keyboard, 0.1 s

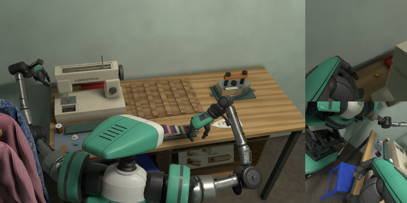R 250 1097 972, 0 100 -2, -98 -1 -20, 40, tips 15 19 124, 23 75 126, 6 74 126, -10 40 66, -21 39 60. L -514 1072 1311, 42 91 4, 13 -1 -99, 12, tips 15 -28 124, 15 -65 125, 6 -44 74, -10 -40 66, -21 -39 60. Base. Camera 1986, 3 67 74, 100 -4 0

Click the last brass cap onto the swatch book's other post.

R> r1 L> r1 s1 i1 x1
